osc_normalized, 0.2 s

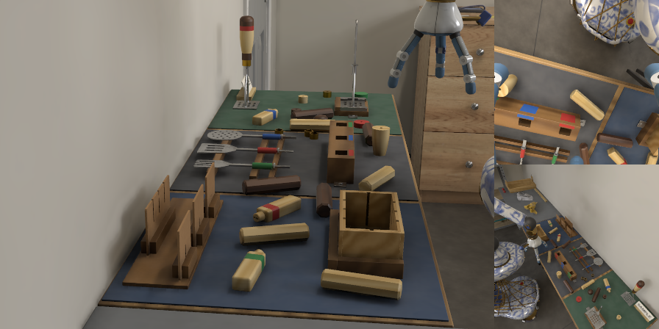R 341 -96 200, 0 0 -100, 0 100 0, 142, tips 0 -82 147, 71 41 147, -71 41 147. Base. Camera 163 1391 512, 33 -89 -32, -94 -35 0

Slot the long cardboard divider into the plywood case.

[0.000, 0.000, 0.061, 0.000, 0.000, 0.000, -1.00, 0.000, 0.000, 0.000, 0.000, 0.000, 0.000, 0.000, 0.000, 0.000, 0.000, 0.000, 0.000]
